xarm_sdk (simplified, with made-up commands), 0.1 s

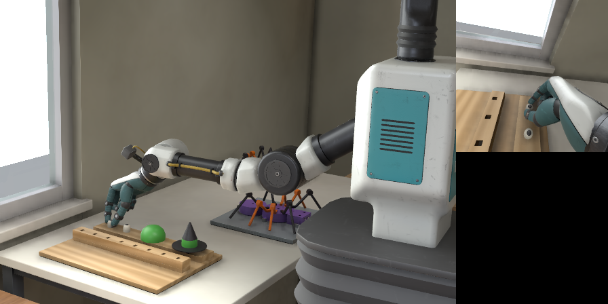R 725 -148 45, 17 39 -91, 92 -40 0, 4, tips 15 33 125, 15 61 126, 6 44 74, -10 41 66, -22 39 59. Base. Camera -299 1294 663, 43 -87 -24, -89 -45 3
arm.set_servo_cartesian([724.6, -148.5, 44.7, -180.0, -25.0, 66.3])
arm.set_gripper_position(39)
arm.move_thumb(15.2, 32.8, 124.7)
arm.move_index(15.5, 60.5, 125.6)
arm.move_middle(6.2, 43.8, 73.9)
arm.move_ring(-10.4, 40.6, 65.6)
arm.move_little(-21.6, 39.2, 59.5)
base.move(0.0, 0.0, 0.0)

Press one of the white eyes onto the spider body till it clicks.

arm.set_servo_cartesian([723.8, -149.2, 61.6, -179.9, -25.1, 65.7])
arm.set_gripper_position(0)
arm.move_thumb(16.1, 43.7, 121.0)
arm.move_index(17.6, 49.9, 122.0)
arm.move_middle(6.1, 43.8, 71.2)
arm.move_ring(-10.4, 40.6, 62.7)
arm.move_little(-20.7, 39.2, 56.6)
base.move(0.1, -0.1, 0.0)
